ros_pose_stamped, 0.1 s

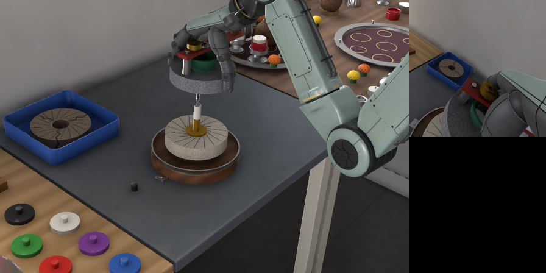R 241 -526 218, 8 0 -100, 32 -95 3, 115, tips 19 -17 145, 28 133 145, 6 133 146, -16 129 145. Base. Camera 871 519 854, -44 -71 -55, -86 50 4
pose: {position: {x: 0.2406, y: -0.5260, z: 0.2175}, orientation: {x: 0.985, y: 0.165, z: 0.040, w: 0.009}}
gripper: {position: 0.1152}
thumb: {thumb_x: 0.0195, thumb_y: -0.0174, thumb_z: 0.1448}
index: {index_x: 0.0283, index_y: 0.1330, index_z: 0.1447}
middle: {middle_x: 0.0057, middle_y: 0.1333, middle_z: 0.1464}
ring: {ring_x: -0.0161, ring_y: 0.1290, ring_z: 0.1449}
base: {forward: 0.0000, left: 0.0000, turn_left: 0.000}

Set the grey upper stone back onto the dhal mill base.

pose: {position: {x: 0.2525, y: -0.5210, z: 0.2096}, orientation: {x: 0.985, y: 0.166, z: 0.041, w: 0.010}}
thumb: {thumb_x: 0.0134, thumb_y: 0.0127, thumb_z: 0.1478}
index: {index_x: 0.0264, index_y: 0.0962, index_z: 0.1516}
middle: {middle_x: 0.0061, middle_y: 0.1129, middle_z: 0.1483}
ring: {ring_x: -0.0150, ring_y: 0.1177, ring_z: 0.1475}
base: {forward: 0.0001, left: 0.0000, turn_left: 0.000}
